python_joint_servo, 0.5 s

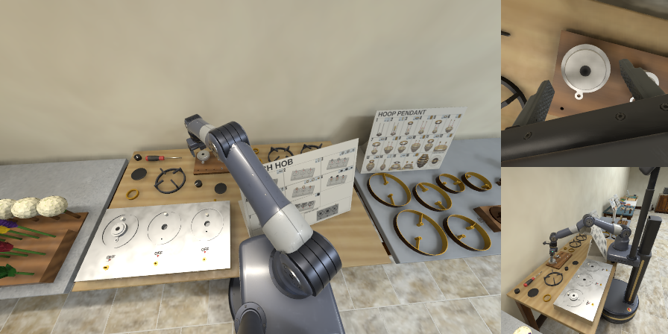R joints -31 75 34 0 59 2, 658 364 81, 18 10 -98, 50 -87 0, 87. Torso joints 582. Base. Camera 15 149 778, 59 -5 -81, -9 -100 0
arm.servo_j([-0.548, 1.315, 0.586, -0.006, 1.034, 0.032])
arm.gripper.move(0.087)
torso.move(0.582)
base.move(0.000, 0.000, 0.000)

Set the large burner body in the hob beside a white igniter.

arm.servo_j([-0.547, 1.380, 0.547, -0.006, 1.009, 0.031])
